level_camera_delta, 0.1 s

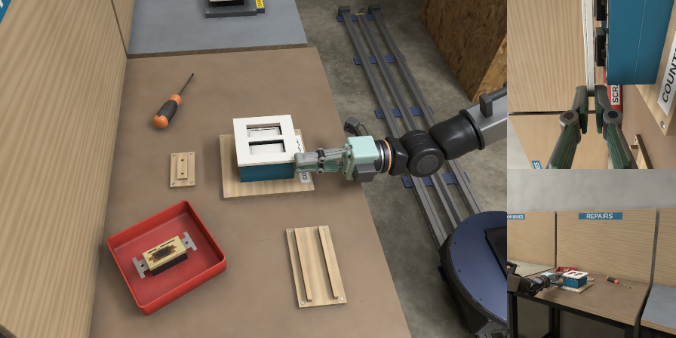R 90 623 527, -99 -1 -11, -1 100 1, 7. Base. Camera 700, 0 77 63, 100 0 0

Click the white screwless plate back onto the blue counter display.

R500507500501500500493
